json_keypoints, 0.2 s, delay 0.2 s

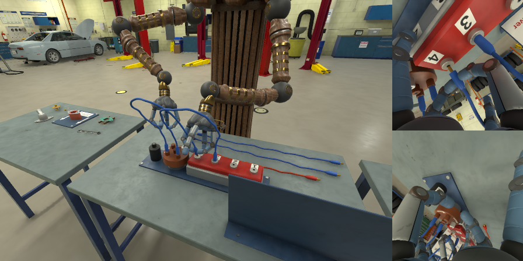R 603 -213 106, 48 20 -86, -43 90 -3, 26, tips 0 -23 163, 143 0 160, 0 23 163, -145 0 159. L 764 37 126, 63 1 -77, 0 100 1, 10, tips 0 14 162, 116 0 176, 0 -15 161, -115 1 177. Base. Camera 1316 283 592, -79 -34 -51, -39 92 -2
{"right": {"points": [545.4, -236.5, 208.7, 612.7, -233.9, 106.7, 593.0, -192.4, 105.2], "thumb": [0.0, -22.9, 162.7], "index": [143.1, -0.1, 160.2], "middle": [0.0, 22.7, 163.0], "ring": [-144.8, -0.2, 158.7]}, "left": {"points": [688.1, 35.9, 218.8, 764.1, 51.6, 126.1, 764.1, 21.9, 125.9], "thumb": [0.0, 14.3, 161.5], "index": [115.7, 0.1, 176.5], "middle": [-0.5, -15.1, 161.1], "ring": [-115.3, 0.7, 177.3]}, "base": [0.0, 0.0, 0.000]}

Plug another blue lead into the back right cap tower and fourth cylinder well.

{"right": {"points": [545.2, -236.5, 208.7, 612.6, -233.8, 106.8, 592.9, -192.4, 105.3], "thumb": [0.0, -23.3, 162.5], "index": [147.3, -0.1, 156.0], "middle": [0.0, 22.5, 163.0], "ring": [-146.6, -0.2, 156.9]}, "left": {"points": [682.8, 36.0, 211.8, 758.9, 46.8, 119.2, 758.9, 26.8, 119.0], "thumb": [0.0, 0.7, 150.6], "middle": [-0.5, 6.9, 143.2], "ring": [-115.4, 0.5, 177.2]}, "base": [0.1, 0.0, 0.000]}
